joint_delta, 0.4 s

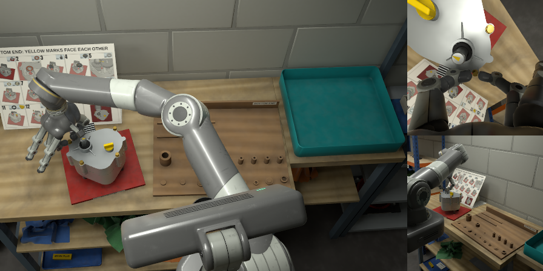R joints -10 71 65 60 -89 95 -89, 625 435 166, 0 0 -100, -55 83 0, 12, tips 0 -19 158, 30 125 157, 0 16 160, -30 124 157. Torso joints 866. Base. Camera -229 240 1441, 52 -15 -84, -21 -98 4

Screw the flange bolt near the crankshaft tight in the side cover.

R500500500499500499498492t500505500i500499501m500496501r500500500 B500500500
